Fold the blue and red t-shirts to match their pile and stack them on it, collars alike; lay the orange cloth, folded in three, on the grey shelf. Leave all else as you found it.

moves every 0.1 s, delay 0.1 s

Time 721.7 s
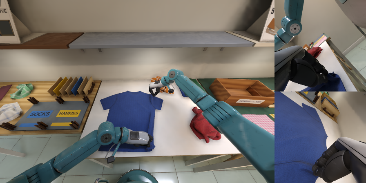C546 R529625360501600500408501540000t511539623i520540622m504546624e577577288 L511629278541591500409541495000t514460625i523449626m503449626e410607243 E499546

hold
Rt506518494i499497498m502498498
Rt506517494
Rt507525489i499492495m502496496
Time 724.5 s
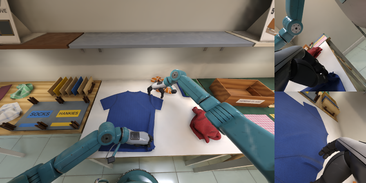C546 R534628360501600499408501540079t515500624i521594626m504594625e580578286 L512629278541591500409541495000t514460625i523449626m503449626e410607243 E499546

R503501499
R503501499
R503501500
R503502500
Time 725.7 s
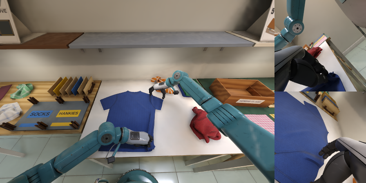C546 R537629359501600500408501540079t515500624i521594626m504594625e581579285 L512629278541591500409541495000t514460625i523449626m503449626e410607243 E499546

R500504500
R499507500
R499508500
R500509500
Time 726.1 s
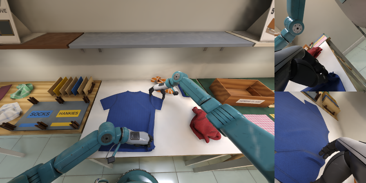C546 R536631359501600500408501540079t515500624i521594626m504594625e580579285 L512629278541591500409541495000t514460625i523449626m503449626e410607243 E499546

R500509500
R500509500
R500508500
R500507500
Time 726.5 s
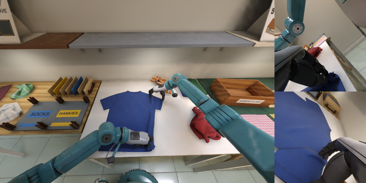C546 R537635360501600500408501540079t515500624i521594626m504594625e579580285 L512629278541591500409541495000t514460625i523449626m503449626e410607243 E499546

R499505500
hold
hold
R499502500t500503500i500498500m500497501
R498502500t500509500i500493500m500491501
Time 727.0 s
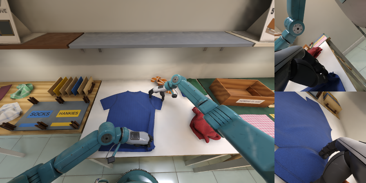C546 R536636360500600500408500540078t515500624i521594626m504593625e579580285 L512629278541591500409541495000t514460625i523449626m503449626e410607243 E499546

R497503501t500512500i500489500m500487501
R497503501t500512500i500489500m500488500
R498503500t500511500i500489500m500488500
R498503500t500511500i500489500m500488500
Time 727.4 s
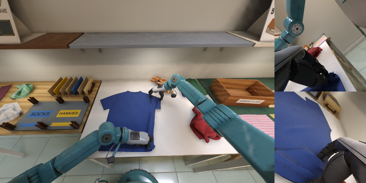C546 R535636360500600500408500540054t515512624i521582626m504580625e577580286 L512629278541591500409541495000t514460625i523449626m503449626e410607243 E499546

R498503501t500510500i500488500m500488500
R497503501t500510500i500488500m500490500
R497503501t500510500i500494500m500495500
R497503501t500504499i500496499
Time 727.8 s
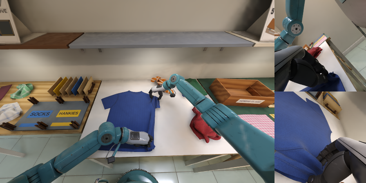C546 R534636361500600500408500540033t515521625i521570626m504568625e576580287 L512629278541591500409541495000t514460625i523449626m503449626e410607243 E499546

Rt501516496i500488497m500494498
R497503501t503527492i500480494m500489497
R497503501t503527491i499481494
R496502501t502518494i499489496m500493498
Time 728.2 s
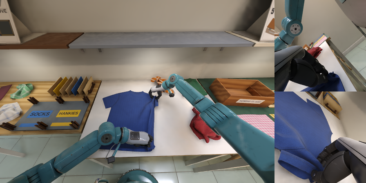C546 R533636361501600500408501540006t516536621i521556622m504559623e575579287 L512629278541591500409541495000t514460625i523449626m503449626e410607243 E499546

R495501501t501508498i500495499m500497500
R495501501t500503500i500498501m500500501
R495501501t500500501i500499501
R494502501t500500501i500500501m500500501
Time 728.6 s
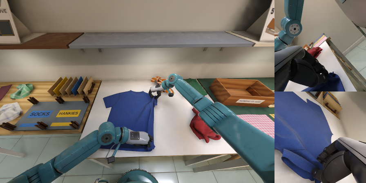C546 R532636362501600500409501540007t516534622i520555623m504558623e574579288 L512629278541591500409541495000t514460625i523449626m503449626e410607243 E499546

R494502501t500500501
R495502501t500501500i501501501m500500501
Rt500501500
Ri500501501
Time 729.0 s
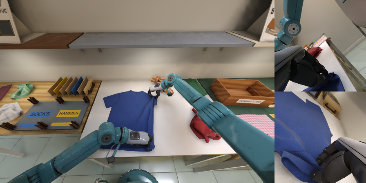C546 R531636363501600500408501540013t515529624i521556625m504558624e572578288 L512629278541591500409541495000t514460625i523449626m503449626e410607243 E499546

Rt500502500
Rt500502500
Rt500504499m500499500
Rt501514496i500494497m500496499
R498503500t502525492i499487495m500493498
R497503500t503531488i499483492m500491496
R495503501
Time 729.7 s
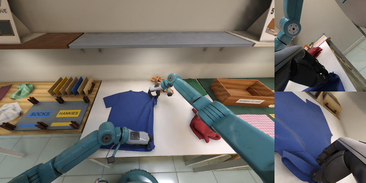C546 R531636363501600500409501540004t515534623i520552623m504553623e572578288 L512629278541591500409541495000t514460625i523449626m503449626e410607243 E499546

R495503501t503527489i499486494m500494498
R494503501m500494498
Rt504528488i500485493
R495503500i503485493m501494497
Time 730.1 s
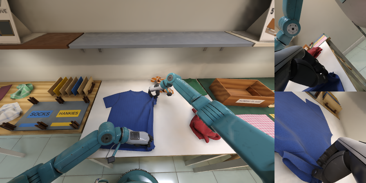C546 R530636363501600500409501540002t514534623i517551623m504550623e571578289 L512629278541591500409541495000t514460625i523449626m503449626e410607243 E499546

Rt504530488i502484493
R495502499t503530487m501494497
Rm500494497
R496502500t504531487i500483492m500493497
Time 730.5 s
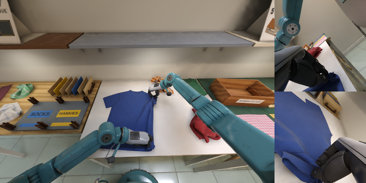C546 R530636363501600500409501540001t515534624i519550624m505550623e571578289 L512629278541591500409541495000t514460625i523449626m503449626e410607243 E499546

hold
hold
Rt503532486m501493497
R496502499t503533486
Ri498483492
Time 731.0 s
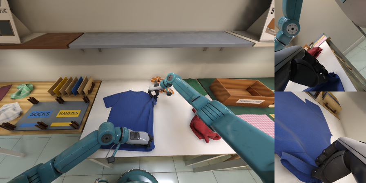C546 R530635363501600500409501540001t516533624i522549624m505549624e571578289 L512629278541591500409541495000t514460625i523449626m503449626e410607243 E499546

R496501499m500492496
R496500499
R496498499t503534485i499482491
R495496499
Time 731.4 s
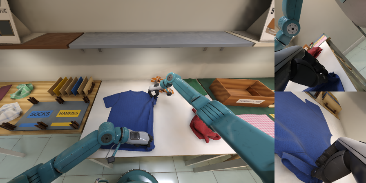C546 R530635363501600500409501540001t515533625i520549624m505548624e572578289 L512629278541591500409541495000t514460625i523449626m503449626e410607243 E499546

R495495499
R495493499
R494490499m500492496
R493489500
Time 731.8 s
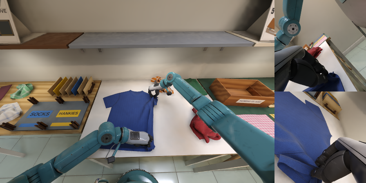C546 R529634362501600499409502540001t516533625i521549624m505548624e573578288 L512629278541591500409541495000t514460625i523449626m503449626e410607243 E499546

R492489500
R491489499
R491490499
hold
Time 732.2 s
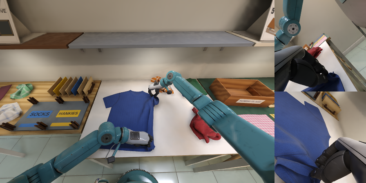C546 R529631362502600499409502541001t515531625i521547624m506547624e573578288 L512629278541591500409541495000t514460625i523449626m503449626e409607242 E499546

Rt504537484
hold
Ri498484492
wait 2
Rm498493496
hold
Ri498484492
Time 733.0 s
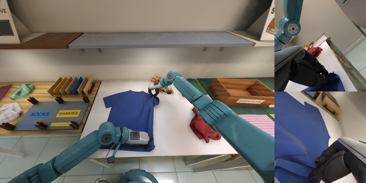C546 R529631362502600499409502541000t514531625i521546624m504546623e573577288 L512629278541591500409541495000t514460625i523449626m503449626e409607243 E499546

Rt505539484
hold
Ri498483491m502493497
Rt505539483
Ri498482491
Rm502492496
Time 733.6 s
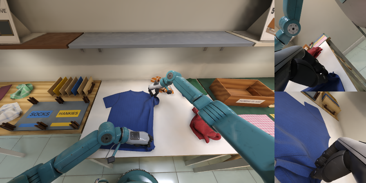C546 R529631362502600499409502541000t514531626i521546624m503546624e573577288 L512629278541591500409541495000t514460625i523449626m503449626e409607243 E499546

Rt505540483
Rm502491495
Ri497483491
hold
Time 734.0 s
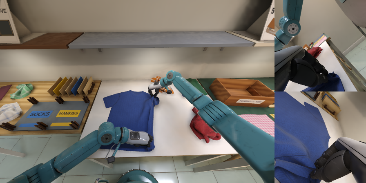C546 R529631362502600499409502540000t514530626i521545624m505546624e573577288 L512629278541591500409541495000t514460625i523449626m503449626e409607243 E499546

Rt505541482
hold
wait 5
R495494500
R498495500
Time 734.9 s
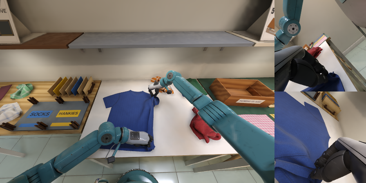C546 R529631362502600499409502540000t514530626i521545624m503545624e573577288 L512629278541591500409541495000t514460625i523449626m503449626e409607243 E499546

R502497500
R505499501
R507500501
R509501501
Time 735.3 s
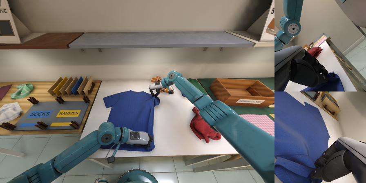C546 R532631363501600500408501540000t515531626i521545624m503545624e574578288 L512629278541591500409541495000t514460625i523449626m503449626e410607243 E499546

R508502501
R506501501
R503500501
hold
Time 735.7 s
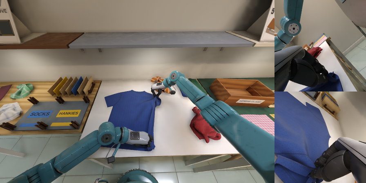C546 R534632363501600500408501540000t515532626i521546624m503546624e575577288 L512629278541591500409541495000t514460625i523449626m503449626e410607243 E499546

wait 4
R501499501
R503498502
R505497502
R505496503
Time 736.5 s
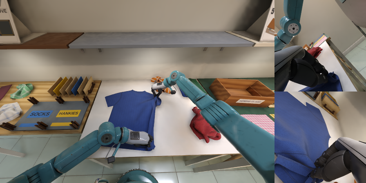C546 R535632363501600500408501540000t515532626i521546624m503546624e576577288 L512629278541591500409541495000t514460625i523449626m503449626e410607243 E499546

R505495503
R505494503
R505493503
R504492503
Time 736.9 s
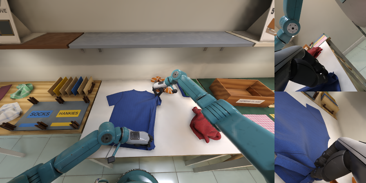C546 R537630364500600500408501540000t515532626i521546624m503546625e576576289 L512629278541591500409541495000t514460625i523449626m503449626e410607243 E499546

R503492503
R503491503
R502491503
R501492503
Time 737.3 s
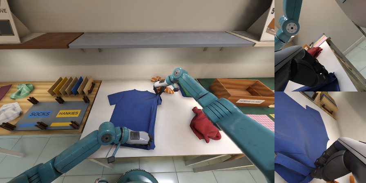C546 R538628364501600499408501540000t515532626i521546624m502547625e577575289 L512629278541591500409541495000t514460625i523449626m503449626e410607243 E499546

hold
hold
R500492502
R500491502
R501491502
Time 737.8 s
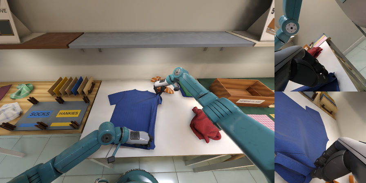C546 R538627364500600499408501540000t515532626i521546624m502547625e577574289 L512629278541591500409541495000t514460625i523449626m503449626e410607243 E499546

R500490502
hold
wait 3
R500490502
hold
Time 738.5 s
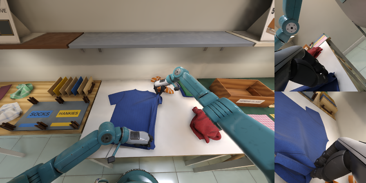C546 R538627364500600499408501540000t515532626i521546624m502547626e577574289 L512629278541591500409541495000t514460625i523449626m503449626e410607243 E499546

R500489502
R500488502
R500489502
hold
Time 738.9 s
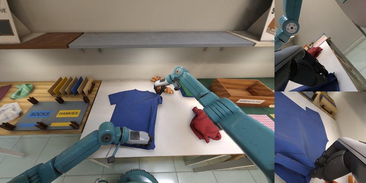C546 R539626364500600499408501540000t515532626i521546624m502547626e577574289 L512629278541591500409541495000t514460625i523449626m503449626e410607242 E499546

hold
R500489502
R500488502
R500487502
hold
R499487503
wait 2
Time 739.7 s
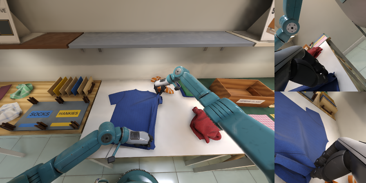C546 R539626364500600498408501540000t515532626i521546624m502547626e577574289 L512629278541591500409541495000t514460625i523449626m503449626e410607242 E499546

hold
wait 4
R500486502
R500485502
R500484502
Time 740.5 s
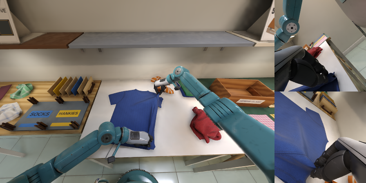C546 R539626364501600498408501540000t515532626i521546624m502547626e578574288 L512629278541591500409541495000t514460625i523449626m503449626e410607242 E499546

R499484503
R499484503i497482490
hold
Ri496478489
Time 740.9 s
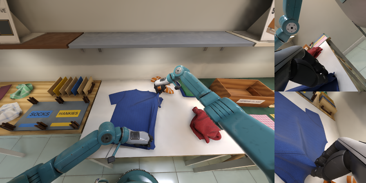C546 R539624364501600499408501540000t515538625i522550626m503544624e578574289 L512629278541591500409541495000t514460625i523449626m503449626e410607243 E499546

R499486501t504533484
Ri496476488
Rt504534484
R498490501
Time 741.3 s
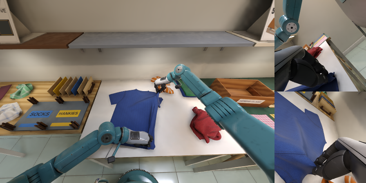C546 R539623364501600499408501540000t515539625i522551626m503544624e578574289 L512629278541591500409541495000t514460625i523449626m503449626e410607242 E499546

R498489500
R499489500
R499488500
hold
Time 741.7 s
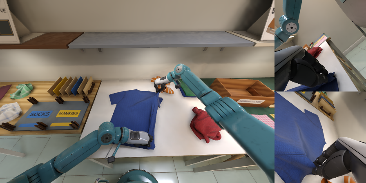C546 R539621365500600500408501540000t515540625i522551626m503544624e578573289 L512629278541591500409541495000t514460625i523449626m503449626e410607242 E499546

R500493499
R500493499m501495497
hold
hold
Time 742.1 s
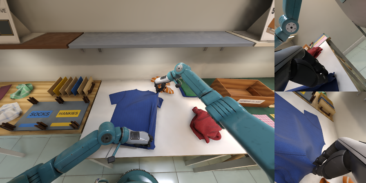C546 R539621365501600500408501540000t514540625i522551626m505542623e579573289 L512629278541591500409541495000t514460625i523449626m503449626e410607242 E499546

R499494500
hold
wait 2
R496495499
R493496499
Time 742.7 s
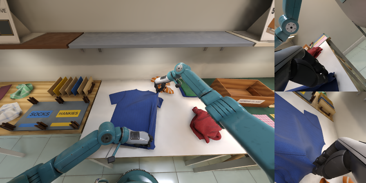C546 R539621365501600500408501540000t515540625i522551626m505542623e578573289 L512629278541591500409541495000t514460625i523449626m503449626e410607242 E499546

R489498500
R487500500
R486501499
R485503499
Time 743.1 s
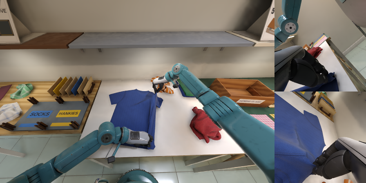C546 R534622365501600500408501540000t515540625i522551626m505542623e575574290 L512629278541591500409541495000t514460625i523449626m503449626e410607243 E499546

R485504499
R485505499
R485505498
R485505498
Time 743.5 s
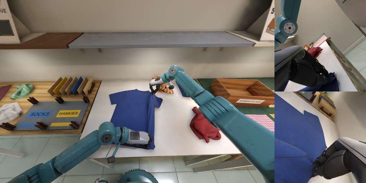C546 R529625365501600500408501540000t515540625i522551626m505542623e572574290 L512629278541591500409541495000t514460625i523449626m503449626e410607243 E499546

R484506498
R483506498
R483507498
R482508498
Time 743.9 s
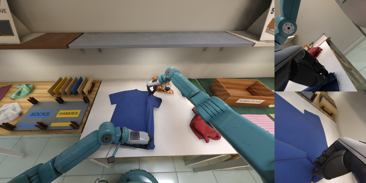C546 R525628365501600500409501541000t514537625i522550626m505541622e568575291 L511629278541591500409541495000t514460625i523449626m503449626e409607243 E499546

R484505498
R485503497
hold
R490499497
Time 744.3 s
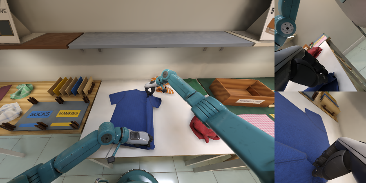C546 R522631365502600500409502540000t513536626i522548625m505541622e565575291 L511629278541591500409541495000t514460625i523449626m503449626e409607243 E499546

hold
hold
hold
R493499498
R496500498
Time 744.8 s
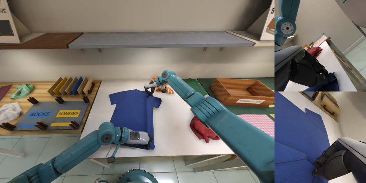C546 R522631365502600500409502540000t513536626i522548625m505541622e565575291 L511629278541591500409541495000t514460625i523449626m503449626e409607243 E499546

R500501498
R503503498
R504503498
R503504498
